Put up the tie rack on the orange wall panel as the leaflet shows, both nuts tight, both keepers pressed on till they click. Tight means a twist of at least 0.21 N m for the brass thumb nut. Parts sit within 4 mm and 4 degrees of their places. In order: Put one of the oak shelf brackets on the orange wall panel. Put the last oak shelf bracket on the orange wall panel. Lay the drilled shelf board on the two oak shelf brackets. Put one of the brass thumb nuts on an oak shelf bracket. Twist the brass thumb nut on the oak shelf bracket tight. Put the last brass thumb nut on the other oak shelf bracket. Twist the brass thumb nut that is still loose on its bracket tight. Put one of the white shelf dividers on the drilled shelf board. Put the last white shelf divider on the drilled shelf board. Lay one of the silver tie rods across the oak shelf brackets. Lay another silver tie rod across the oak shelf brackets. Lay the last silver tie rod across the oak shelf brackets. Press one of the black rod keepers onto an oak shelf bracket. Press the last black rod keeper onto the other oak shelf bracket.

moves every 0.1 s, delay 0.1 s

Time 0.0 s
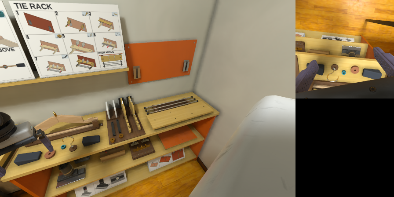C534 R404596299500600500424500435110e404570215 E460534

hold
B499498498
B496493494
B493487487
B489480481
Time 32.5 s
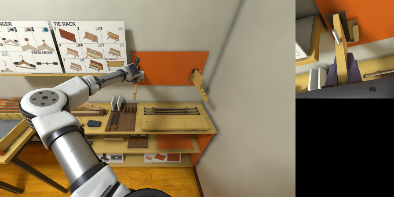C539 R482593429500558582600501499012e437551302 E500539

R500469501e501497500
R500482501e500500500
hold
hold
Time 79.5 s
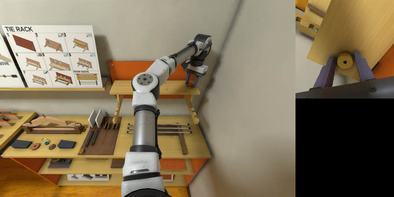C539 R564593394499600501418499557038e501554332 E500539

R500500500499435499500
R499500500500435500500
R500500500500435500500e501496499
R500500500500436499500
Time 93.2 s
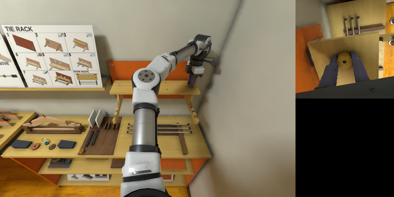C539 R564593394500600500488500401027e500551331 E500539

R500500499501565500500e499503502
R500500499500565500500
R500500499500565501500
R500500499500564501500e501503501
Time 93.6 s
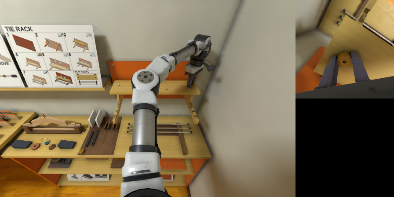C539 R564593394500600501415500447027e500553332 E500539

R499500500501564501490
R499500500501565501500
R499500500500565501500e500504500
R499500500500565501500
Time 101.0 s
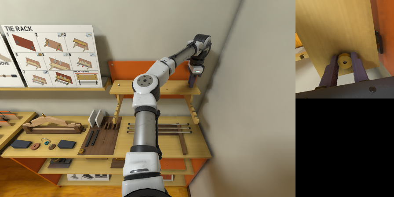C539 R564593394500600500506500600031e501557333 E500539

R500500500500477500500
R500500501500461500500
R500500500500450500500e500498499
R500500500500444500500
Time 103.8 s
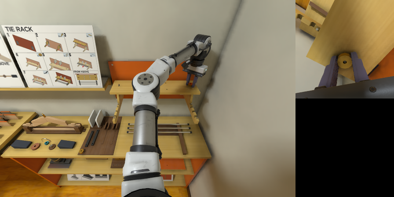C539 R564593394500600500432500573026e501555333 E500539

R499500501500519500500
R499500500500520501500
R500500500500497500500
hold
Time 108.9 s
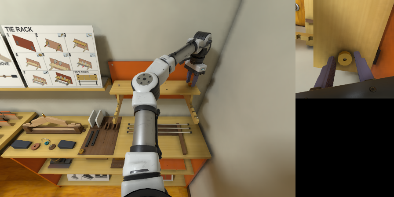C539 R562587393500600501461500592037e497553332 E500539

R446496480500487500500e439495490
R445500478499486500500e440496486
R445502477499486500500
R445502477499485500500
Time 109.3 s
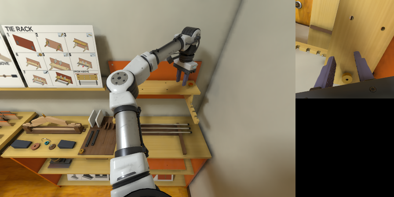C539 R542585385500600501445499584037e473551327 E500539

R444503477499486500500e447502477
R444504478499486500500e449502473
R444506479499486500500e452503471
R444508480499486500500e456504470
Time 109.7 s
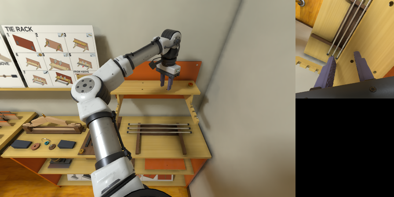C539 R517586375501600501428500569037e452552316 E500539

R444510482499487501500e458504467
R444512482499487501500e462495462
R445514483499487500500e465495460
R445516484499487500500e467501461
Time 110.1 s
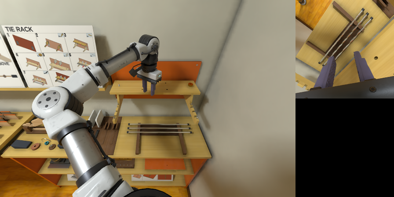C539 R497590368500600501418500557037e436552301 E500539

R446518486500488500500e470509464
R446519487500488500500e473511465
R445519486500488500500e476512465
R445519486499488500500e478512465
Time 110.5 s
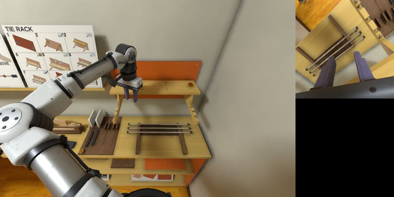C539 R475597363500600501409500542037e424556287 E500539

R446519486499489500500e481512466
R446519487500489501500e483512466
R447521486500488501500e485513467
R448523486500488500508e487514469
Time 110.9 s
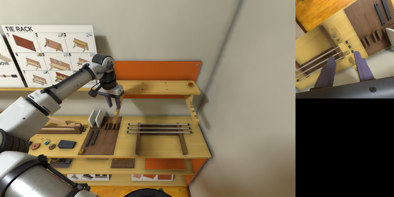C539 R453605357500600500404500527037e417561273 E500539

R450528487500488500500e489515471
R452532487500488500500
R455536487500487501500
R459539487500487500500
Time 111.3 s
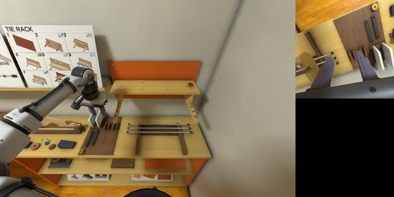C539 R434617352501600500401501510045e413568262 E500539

R463543488500488500500e495520481
R465546489500489500500e496520484
R467548489500489501500e497522486
R468548488500488501500e498523487
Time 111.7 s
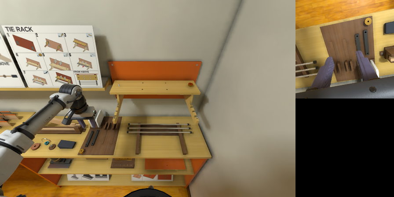C539 R419635347501600500400501494045e412578256 E500539

R468549488500488500500e500524489
R467547489500488500500e500523491
R468546489500489500500
R470547489500490500500
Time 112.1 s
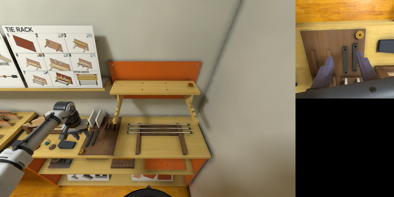C539 R406654342501600500403500477045e412587252 E500539

R475537491500491501500
R482528493500493501500
R490514496
hold
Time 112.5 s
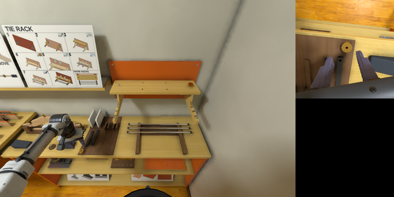C539 R397668339500600500406500466045e412594251 E500539

hold
hold
hold
R501510502
R501520502e502509503
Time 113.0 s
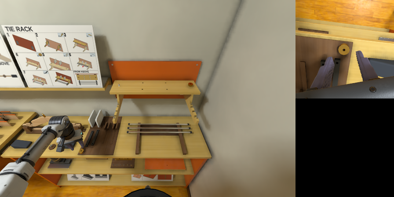C539 R397669339500600500406500467045e412594251 E500539

R501527502e503512504
R500525501501499500500e502510503
R500523501
R500519500
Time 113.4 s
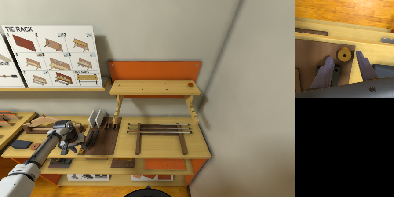C539 R397679339500600500406500466045e413599253 E500539

R501512500
hold
hold
hold
R500500500500500500460
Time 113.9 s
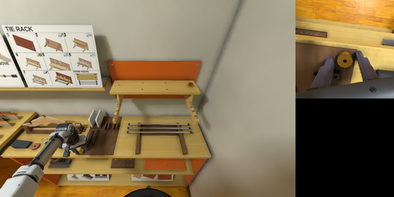C539 R397682339500600501406500466045e414600253 E500539

R500500500500500500460
R500500500500500500460
hold
R500500500500500500460
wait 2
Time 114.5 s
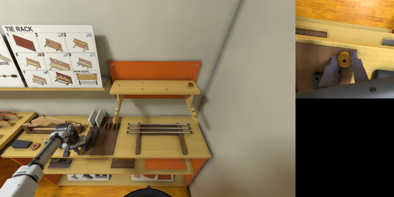C539 R397682339500600501406500466025e414600253 E500539

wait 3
R500487501
R502473501500499500500
R506462503500495500500
R512459506500489500500e496479501
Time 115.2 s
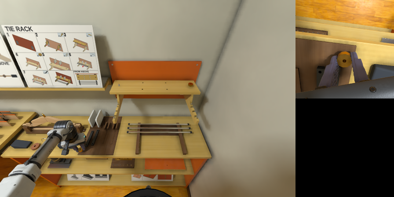C539 R398674340500600501407500463025e413597252 E500539

R520455511499483499500e497477505
R525452514499478499500e498478508
R529451515500476499500e499478511
R529451515500475500500e499477512
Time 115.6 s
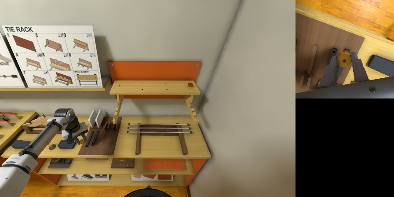C539 R407656345500600500421500439025e412588254 E500539

R529451516500475500500e500477515
R529452516499475499500e501478517
R529450516500475499500
R529451515500475499500
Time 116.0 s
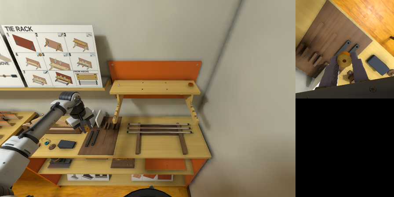C539 R419635351500600500447500415025e412578261 E500539

R530452515500476500500e505475520
R531453516499477500500e507472522
R532454516499480500500e509471524
R533455517500482499500
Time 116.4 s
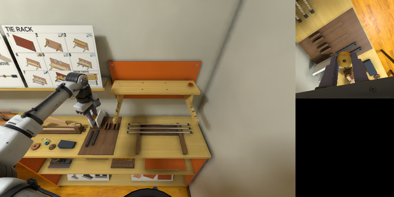C539 R431616357500600500476500403025e415568269 E500539

R535456517500484499500
R536457518500486500500
R536459521500487500500e518473530
R535460526500487500500
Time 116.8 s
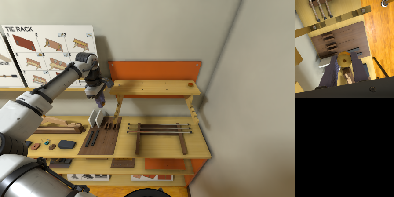C539 R445598365500600500496500400025e421558280 E500539

R530464533500483500500
R525468540500480500500
R517474547500476499500
R510479549501475500500e538487542
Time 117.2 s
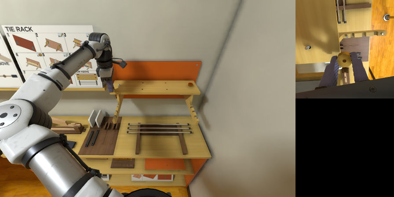C539 R455585380501600499524499403025e433550297 E500539

R504486543501478500500e535490535
R501492533501484501500
R499497519501491500500
hold
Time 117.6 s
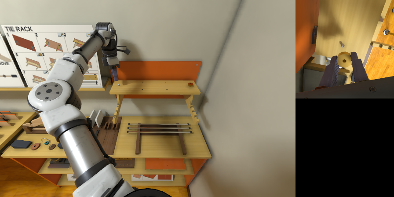C539 R457581394501600500546499411025e445547308 E500539

hold
hold
hold
R502506500500500501500
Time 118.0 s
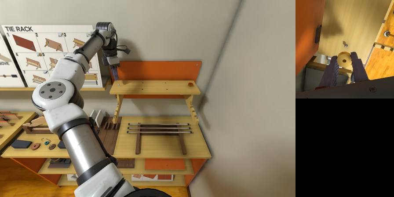C539 R456581394501600500546500411025e444548308 E500539

R503512499500500502500
R504515499500500502500
R504514499500500502500
R504512500
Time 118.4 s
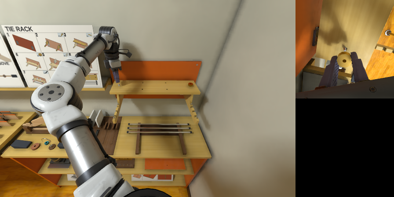C539 R458586394498600500546501411025e443550308 E500539

R502510500
R500506500
hold
R500500500
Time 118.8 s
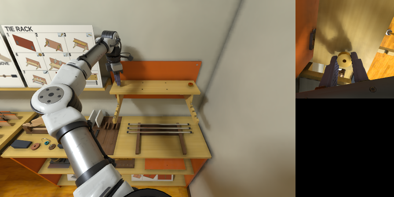C539 R458589394498600500546501411025e442551308 E500539

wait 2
R500501500
R500503500
R500505500
R500506500
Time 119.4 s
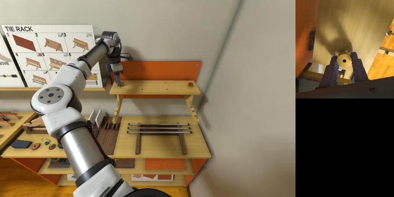C539 R458590394498600500546501411025e442552308 E500539

R500506500
R500506500
R500505500
R500500500
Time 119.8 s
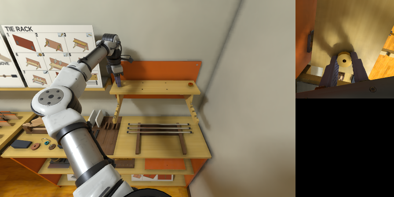C539 R458592394498600500546501411025e441553308 E500539

hold
hold
hold
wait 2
R500500500500512501500
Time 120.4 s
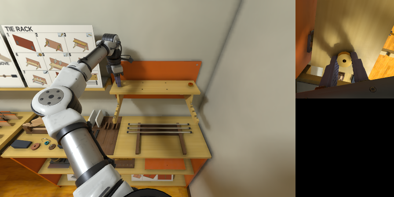C539 R458592394498600500546501411025e441553308 E500539

R500500500499526501500
R500500500499543501500e500503501
R500500500499555500500
R500500499498561500500e500503501
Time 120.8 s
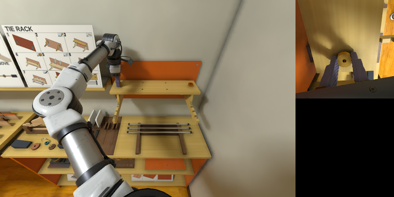C539 R458592394497600500495500400025e441554308 E500539

R500500499498562501500
R500500498498563501500e500502501
R500500498498563501500
R500500498497563501500e501502502
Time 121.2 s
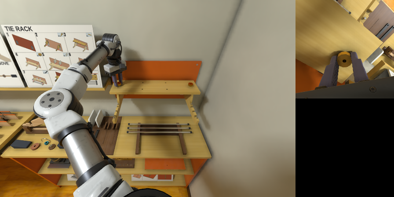C539 R459592394498600501421499439025e441555308 E500539

R499500497497563501500
R499500497497563501500e501501501
R498500497497563502500
R498500497498563502500
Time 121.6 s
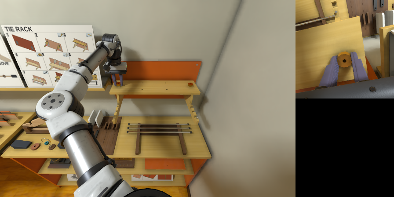C539 R459592395498600501402498522025e441557309 E500539

R498500497498561502500e500502501
R497500497498550502500
R497500497498537502500
R496500497499520501500
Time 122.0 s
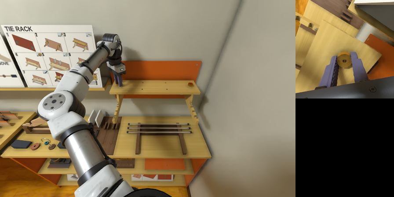C539 R459592394498600500440499580025e441558309 E500539

R496500498499508501500
hold
hold
R499500500500500500500
hold
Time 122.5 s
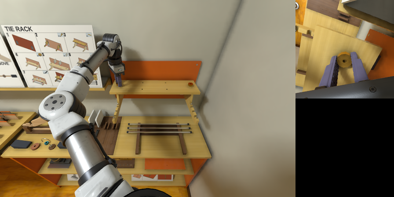C539 R459592394498600500447499585025e441558309 E500539

hold
hold
R500500500500500500500
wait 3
R500500500500500500514
R498500499500499500513
R497500498500496501500e499492497
